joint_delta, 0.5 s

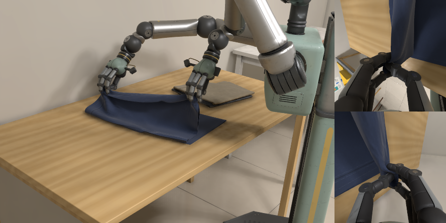R joints 93 15 -97 54 -44 23 74, 764 40 96, 28 65 -71, 27 65 71, 0, tips 0 0 140, 23 1 143, 0 18 149, -23 -2 141. L joints 149 2 -118 134 -70 33 -91, 373 148 158, 22 50 -84, -33 -77 -55, 0, tips 0 -2 139, 23 2 142, 0 -18 148, -23 5 140. Torso joints 578. Base. Camera 146 1601 721, 20 -90 -39, -97 -24 6

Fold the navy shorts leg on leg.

R502386469378512562482500t500516489i500493496m500476490r500498499 L500541479533493500526500t500485489i500505497m500524490r500500500 T502 B495498454
